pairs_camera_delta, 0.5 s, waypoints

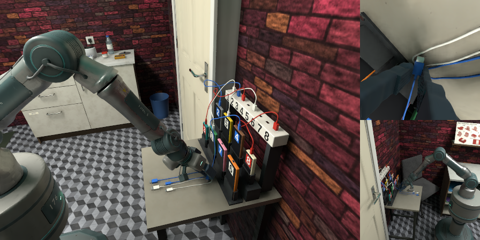R 110 208 795, 62 55 56, -63 -7 77, 14. Base. Camera 1360, -6 -85 -52

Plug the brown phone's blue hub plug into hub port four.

position x=-30 y=-18 z=-17 rotation rx=-38.0 ry=+8.5 rz=+11.4 grip=-14 | base forward=+0 left=+0 turn_left=+0.0
